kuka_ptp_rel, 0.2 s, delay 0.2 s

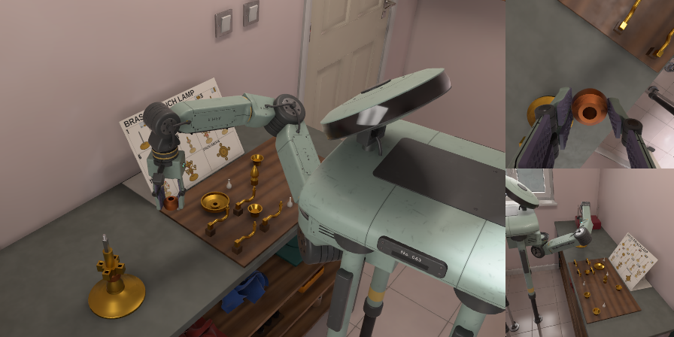R joints 44 116 -68 107 -58 102 -46, 617 121 1045, -1 -1 -100, -89 -46 1, 42. Torso joints 614. Base. Camera -133 840 1903, 45 -67 -59, -82 -57 2

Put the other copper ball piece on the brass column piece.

PTP_REL {A1 -10.18, A2 -0.04, A3 -1.95, A4 -8.04, A5 -2.31, A6 2.19, A7 2.20}
GRIP(37.4)
SET_torso({t1 1.2})
